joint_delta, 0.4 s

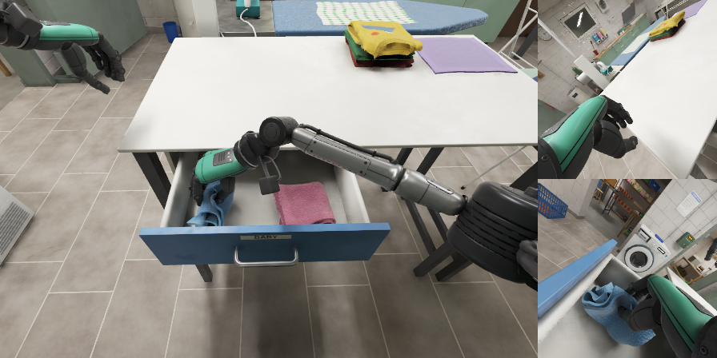R joints 65 19 -72 83 90 -53 -45, 465 121 832, -1 20 -98, -5 98 20, 5, tips 22 42 122, 27 63 126, 5 60 126, -13 54 122, -28 55 110. L joints 85 64 -67 84 93 -54 -9, 630 321 1013, 14 -12 -98, -89 42 -18, 23, tips 15 -28 124, 21 -66 125, 4 -66 125, -13 -66 122, -28 -68 109. Torso joints 236. Base. Head 0 42. Camera 141 0 1283, 65 0 -76, 0 -100 0

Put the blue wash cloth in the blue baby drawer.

R467533518507528504444495t499531483i493476490m500489494r500500500l500500500 L500500500500500500500501t500500500m500500500r500500500l500500500 B500500500
